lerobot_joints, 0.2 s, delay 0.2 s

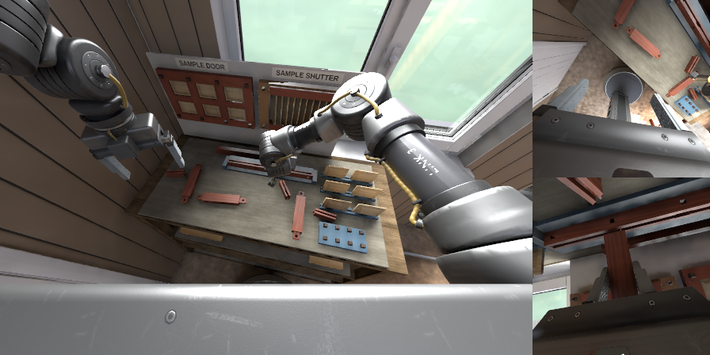R joints 91 -6 -131 86 -65 -42 -159, 635 -73 135, 73 -17 -67, 22 98 -1, 40. L joints 137 40 -116 136 -69 29 20, 380 261 389, 0 0 -100, 29 -96 0, 110. Torso joints 762. Base. Head 0 54. Camera 123 0 707, 58 0 -81, 0 -100 0
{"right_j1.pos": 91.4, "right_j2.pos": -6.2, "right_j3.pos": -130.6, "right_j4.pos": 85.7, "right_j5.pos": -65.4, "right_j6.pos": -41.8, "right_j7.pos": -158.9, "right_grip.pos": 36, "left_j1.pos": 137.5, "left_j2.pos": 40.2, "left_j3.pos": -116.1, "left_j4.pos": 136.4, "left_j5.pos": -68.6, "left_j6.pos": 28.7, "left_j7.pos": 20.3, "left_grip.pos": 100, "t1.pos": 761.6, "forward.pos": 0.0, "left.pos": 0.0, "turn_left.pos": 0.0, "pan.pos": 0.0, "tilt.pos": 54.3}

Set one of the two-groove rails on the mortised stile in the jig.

{"right_j1.pos": 90.0, "right_j2.pos": -6.7, "right_j3.pos": -131.5, "right_j4.pos": 83.8, "right_j5.pos": -63.8, "right_j6.pos": -42.2, "right_j7.pos": -160.0, "right_grip.pos": 27, "left_j1.pos": 137.3, "left_j2.pos": 40.1, "left_j3.pos": -116.2, "left_j4.pos": 136.2, "left_j5.pos": -68.7, "left_j6.pos": 28.7, "left_j7.pos": 20.0, "left_grip.pos": 100, "t1.pos": 761.5, "forward.pos": 0.0, "left.pos": 0.0, "turn_left.pos": 0.0, "pan.pos": 0.1, "tilt.pos": 54.3}
